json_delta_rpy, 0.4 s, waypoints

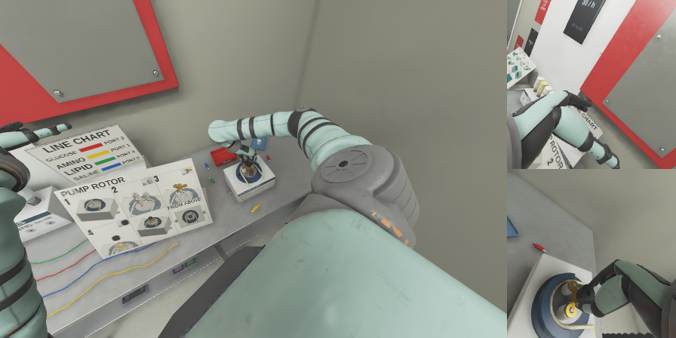R 402 -378 156, 0 0 -100, -72 -69 0, 13, tips 16 22 105, 12 58 105, 6 37 53. L 507 46 522, 62 -75 -22, -76 -65 8, 81, tips 13 10 103, 18 -89 104, 3 -89 105. Base. Head -45 52. Camera 48 -55 723, 44 -44 -79, -71 -71 0

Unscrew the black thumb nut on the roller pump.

{"right": {"position": {"x": -0.3, "y": 0.0, "z": 1.2}, "rotation": {"roll": 0.1, "pitch": 0.1, "yaw": -14.8}, "grip": 0.18, "thumb": {"thumb_x": -0.1, "thumb_y": -1.6, "thumb_z": 0.0}, "index": {"index_x": 0.0, "index_y": 1.7, "index_z": 0.0}}, "left": {"position": {"x": -0.3, "y": 0.3, "z": 0.1}, "rotation": {"roll": -0.1, "pitch": 0.0, "yaw": 0.0}}, "head": {"pan": 0.1, "tilt": -0.1}}
